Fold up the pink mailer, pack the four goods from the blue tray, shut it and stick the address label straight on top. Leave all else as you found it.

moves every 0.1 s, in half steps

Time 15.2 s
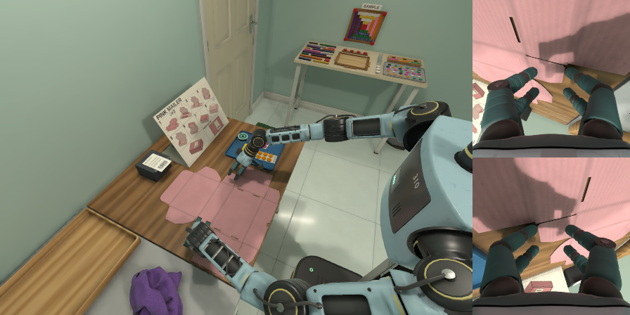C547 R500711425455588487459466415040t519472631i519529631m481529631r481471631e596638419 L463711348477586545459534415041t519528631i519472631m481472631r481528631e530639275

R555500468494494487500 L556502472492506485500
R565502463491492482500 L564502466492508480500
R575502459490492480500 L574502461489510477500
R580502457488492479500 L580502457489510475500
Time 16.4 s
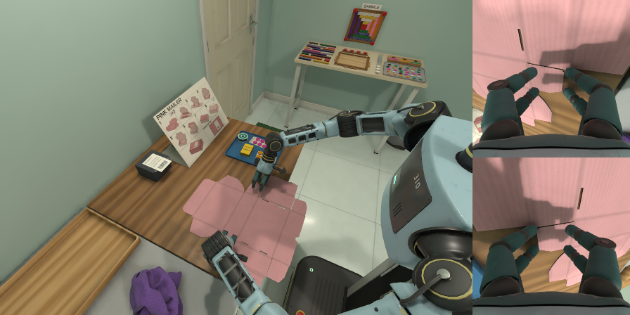C547 R527712410479594473459466415040t519472631i519529631m481529631r481471631e612639429 L490712335506594535459534415040t519528631i519472631m481472631r481528631e533640258

L503498499
hold
hold
R496484505497500501500 L509468503498500499500t500512500i500488500m500488500r500512500
R491472510492500504500 L523442508494500500500t500524500i500476500m500476500r500524500
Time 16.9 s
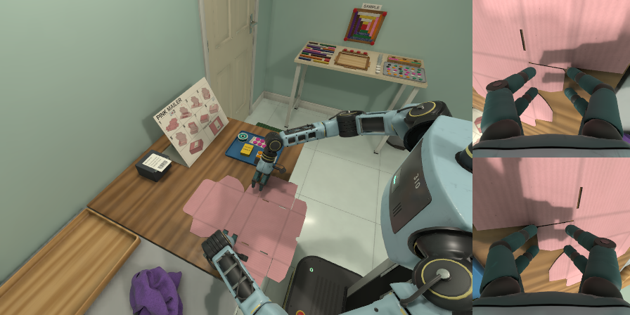C547 R526711411479594472460466415040t519472631i519529631m481529631r481471631e612639429 L491710335507594534459534415053t519535631i519466632m481466632r481534632e533639257

R491470514486500504500 L555444512489500501500t500533500i500467500m500466500r500533500
R497480514481498506500 L591468511486502504500t500526499i500472499m500472499r500528499
R504488514479498506500 L618492512484502503500t500515499
R506492513479498508500 L629500511482502503500
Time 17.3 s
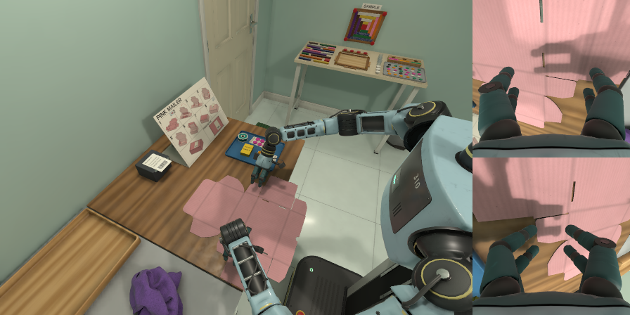C547 R525708413476590463461456419040t519472631i519529631m481529631r481471631e612639429 L505705337505596527458526413112t518566631i519436631m481436631r481564631e533638254

R506494513479498508500 L631504512482502503500
R504496512479500508500 L631504512482502503500
R504496514479500508500 L631504512482502503500
R504496512479500508500 L631504512482502503500
